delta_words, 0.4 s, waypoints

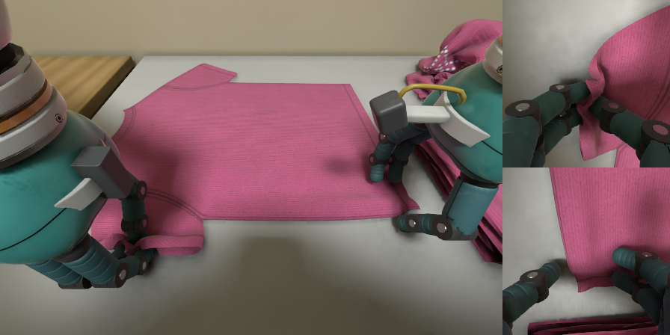R 170 203 136, 1 100 10, 1 -10 100, 45, tips 0 -32 145, 12 31 147, -12 30 147. L -118 210 79, 0 100 2, 1 -2 100, 0, tips 0 9 145, 12 -3 147, -12 -3 147. Base. Head 0 49. Camera 227, 0 75 66, 100 0 0

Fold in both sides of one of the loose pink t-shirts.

R left 3 down 3 away 1t500500501i500500500m500500500 L down 2 near 1 tipaway 0 open 1t500471482i500523486m500523486 E501500
